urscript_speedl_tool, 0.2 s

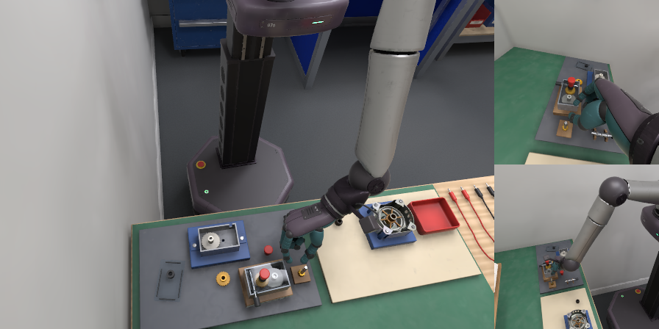R 171 695 216, 0 88 -47, -100 0 0, 7, tips 15 31 124, 15 63 125, 6 44 74, -10 40 66, -21 39 60. Camera 803, 7 83 55, 100 -9 0

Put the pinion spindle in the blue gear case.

speedl(in_tool([-0.001, -0.050, 0.040, 0.06, 0.01, -0.10]), a=5)
rq_move(235)
set_thumb([0.000, 0.000, 0.000])
set_index([0.000, 0.000, 0.000])
set_middle([0.000, 0.000, 0.000])
set_ring([0.000, 0.000, 0.000])
set_little([0.000, 0.000, 0.000])
